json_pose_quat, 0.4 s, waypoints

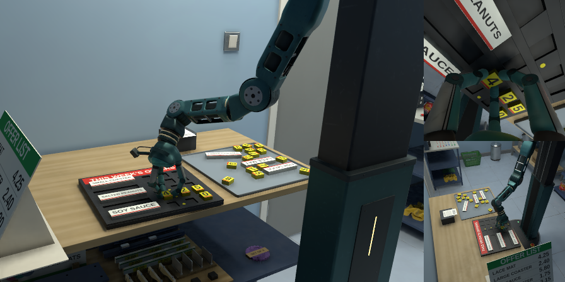R 368 248 815, -4 0 -100, 37 -93 -1, 26, tips 0 -22 152, 16 9 151, -21 12 152. Base. Camera -674 781 1377, 79 -52 -32, -54 -84 5
{"arm": {"position": [0.368, 0.248, 0.815], "rotation": [0.002, -0.982, -0.187, 0.020], "gripper": 0.026, "thumb": [0.000, -0.022, 0.152], "index": [0.016, 0.009, 0.151], "middle": [-0.021, 0.012, 0.152]}, "base": [0.000, 0.000, 0.000]}

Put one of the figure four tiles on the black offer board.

{"arm": {"position": [0.368, 0.248, 0.813], "rotation": [0.001, -0.982, -0.186, 0.021], "gripper": 0.033, "thumb": [0.000, -0.026, 0.152], "index": [0.020, 0.012, 0.151], "middle": [-0.024, 0.014, 0.152]}, "base": [0.000, 0.000, 0.001]}
